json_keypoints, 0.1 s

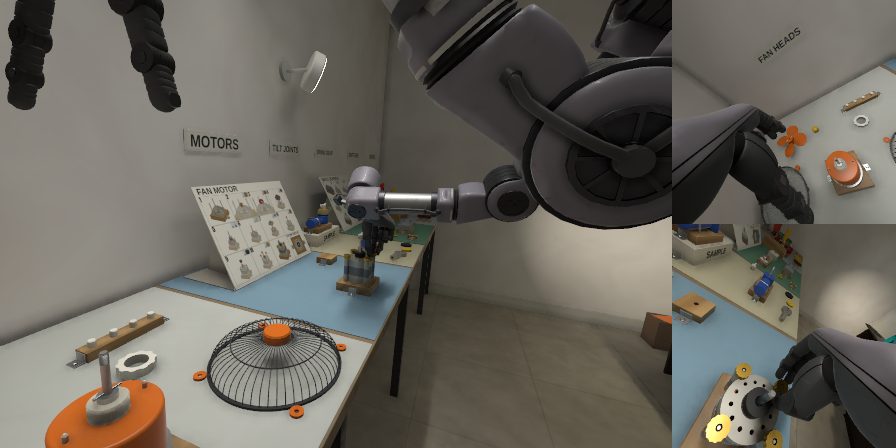R 436 -553 106, 0 0 -100, -40 -92 0, 18, tips 13 30 124, 22 63 125, 5 64 125, -11 40 60, -27 38 55. L 603 157 395, 0 0 -100, -100 0 0, 96, tips 15 12 123, 26 -105 124, 5 -106 125, -16 -106 122, -40 -102 103. Base. Camera 406 342 360, 15 -97 -20, -99 -16 5
{"right": {"points": [436.5, -553.0, 225.9, 444.1, -535.7, 105.8, 428.9, -570.9, 105.9], "thumb": [13.3, 30.2, 123.8], "index": [21.9, 62.9, 124.8], "middle": [5.0, 64.1, 125.3], "ring": [-11.5, 40.2, 59.6], "little": [-27.2, 37.9, 54.7]}, "left": {"points": [603.2, 157.3, 514.7, 545.2, 157.2, 394.7, 661.2, 157.2, 394.7], "thumb": [15.0, 12.0, 123.1], "index": [25.9, -105.4, 124.4], "middle": [5.0, -106.2, 125.3], "ring": [-16.1, -106.4, 121.7], "little": [-39.7, -102.0, 103.2]}, "base": [0.0, 0.0, 0.000]}

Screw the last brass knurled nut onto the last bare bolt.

{"right": {"points": [435.1, -552.4, 225.5, 434.7, -533.5, 105.4, 435.7, -571.9, 105.5], "thumb": [13.4, 29.9, 123.9], "index": [21.7, 62.8, 124.7], "middle": [5.0, 63.4, 124.8], "ring": [-11.5, 40.2, 61.2], "little": [-27.2, 37.9, 55.8]}, "left": {"points": [602.5, 157.2, 514.2, 544.4, 157.2, 394.2, 660.4, 157.2, 394.2]}, "base": [0.0, -0.1, 0.000]}
